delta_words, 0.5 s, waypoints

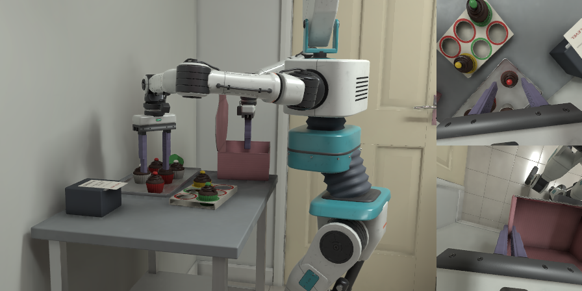R 121 338 1990, -1 100 0, -12 0 -99, 9. L -195 334 1545, 0 100 -1, -79 0 -61, 68. Base. Camera 418, 0 17 99, 100 -1 0

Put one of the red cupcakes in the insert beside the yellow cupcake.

R right 0 tipaway 0 close 2 L left 1 down 47 near 1 ccw 1 close 7 B500500500
